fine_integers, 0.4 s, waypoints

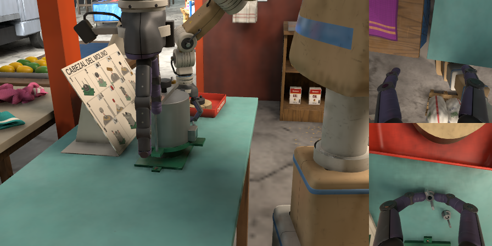R 376 -523 2, 0 0 -100, -98 19 0, 14, tips 0 -17 130, 0 14 130. L 392 338 329, 0 0 -100, 0 -100 0, 126, tips 0 75 146, 0 -74 147. Base. Camera 327 846 522, 4 -93 -36, -100 -3 -3
37579,-52284,203,20020,-24191,-32,1447,0,-1682,12997,0,1425,13044,39231,33798,32850,31410,12,-31,12610,0,7456,14602,0,-7404,14655,0,0,0

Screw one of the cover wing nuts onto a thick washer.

37693,-51709,9520,19859,-24338,-29,19,0,-1231,12753,0,621,12698,39208,33760,32882,31408,12,-25,12610,0,7456,14601,0,-7404,14656,3,2,3
